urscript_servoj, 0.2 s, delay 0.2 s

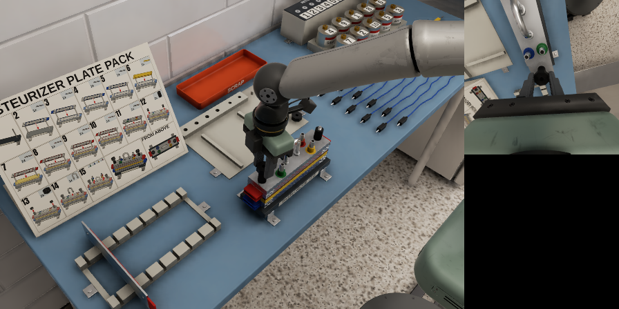R joints -56 32 -27 95 17 57 125, 476 319 1012, 0 0 -100, -98 21 0, 29. Torso joints 548. Base. Camera 95 825 1724, 47 -50 -73, -70 -71 4
servoj([-0.9743, 0.5655, -0.4727, 1.6506, 0.2954, 1.0010, 2.1895])
rq_move(188)
set_torso([0.548])
set_base([0.000, 0.000, 0.0000])

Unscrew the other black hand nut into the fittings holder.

servoj([-0.8240, 0.5352, -0.2598, 1.6500, 0.1546, 0.9804, 1.3868])
rq_move(255)
set_base([0.000, 0.000, 0.0001])
